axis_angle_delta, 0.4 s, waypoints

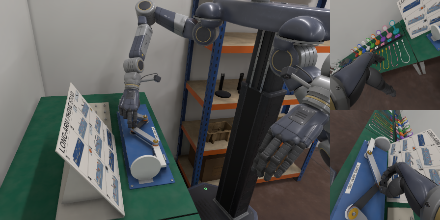R 446 -153 98, -1 0 -100, 53 85 0, 21, tips 15 29 124, 24 64 125, 6 65 125, -10 43 56, -22 41 51. L 337 399 279, 0 0 -100, -100 0 0, 96, tips 15 12 123, 21 -106 124, 4 -106 125, -13 -107 122, -28 -104 102. Base. Camera 781 628 613, -47 -75 -47, -87 50 6

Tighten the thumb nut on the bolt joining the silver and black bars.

right position: 0.1 -0.1 0.0; rotation: 0.00 -0.02 1.00 25.0; gripper: 3.0; thumb: 0.0 -0.6 0.0; index: 0.0 0.5 0.0; middle: 0.0 0.5 0.0; ring: -0.1 -0.1 0.1; little: 0.1 0.0 0.0
left position: 0.0 -0.2 0.1
base: 0.0 0.0 0.0
